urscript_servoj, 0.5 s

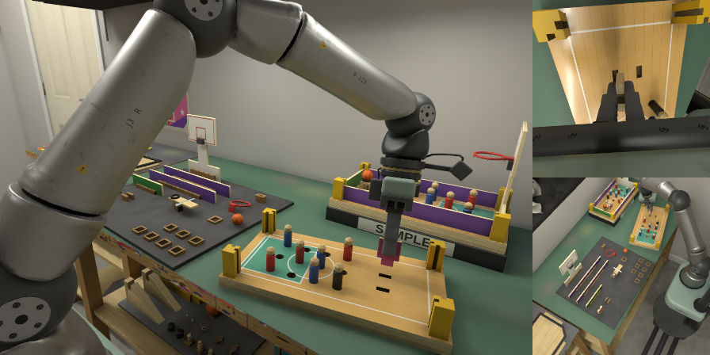R joints 14 33 -21 87 0 72 44, 480 -283 926, -25 -6 -97, -94 -22 26, 8. Torso joints 427. Base. Camera -36 -403 1221, 76 56 -33, 60 -80 1
servoj([0.2459, 0.5765, -0.3640, 1.5207, 0.0073, 1.2605, 0.7670])
rq_move(236)
set_torso([0.427])
set_base([0.000, 0.000, 0.0000])

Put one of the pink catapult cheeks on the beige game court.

servoj([0.2470, 0.5956, -0.3605, 1.5435, 0.0130, 1.2187, 0.7697])
rq_move(255)
